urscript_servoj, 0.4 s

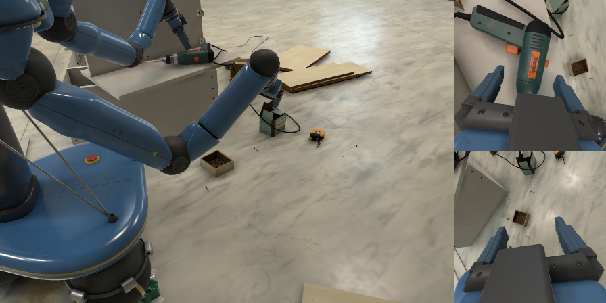R joints -14 39 92 37 -100 -15, 634 59 449, 21 67 -72, 76 -58 -31, 90. L joints 55 52 74 21 -111 -49, 503 696 447, 40 -2 -92, -7 -100 -1, 94. Torso joints 29. Camera 292 -892 921, 19 81 -56, 97 -25 -4
servoj([-0.2449, 0.6735, 1.5981, 0.6484, -1.7524, -0.2619]) # right
rq_move(10) # right
servoj([0.9680, 0.9065, 1.2832, 0.3750, -1.9398, -0.8542]) # left
rq_move(0) # left
set_torso([0.029])

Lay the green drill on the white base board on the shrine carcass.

servoj([0.9741, 1.0734, 1.1491, 0.4149, -1.8987, -0.8409]) # left
